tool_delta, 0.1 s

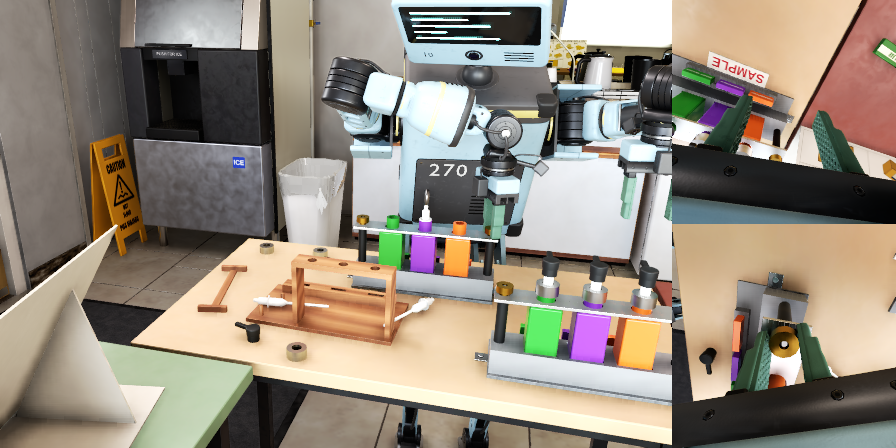R 322 425 1140, 0 100 0, 16 0 -99, 27. L 537 325 961, 0 100 0, 99 0 -12, 62. Base. Camera 576, 0 34 94, 100 0 0

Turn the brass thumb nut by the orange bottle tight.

R500500500499500501495 L500500500 B500500500
